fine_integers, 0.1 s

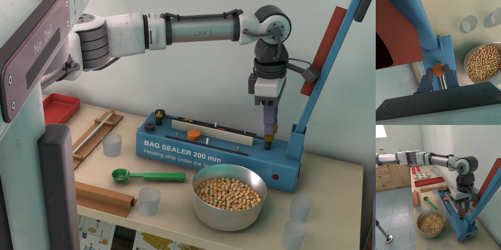R 674 -485 132, -3 -14 -99, -97 26 -1, 29. Base. Camera -300 -310 710, 85 0 -52, 4 -100 7
67382,-48546,13207,18406,-24071,1420,2885,0,0,0

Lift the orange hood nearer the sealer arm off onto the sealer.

67391,-48185,13107,19044,-23599,1464,0,-1,12,0
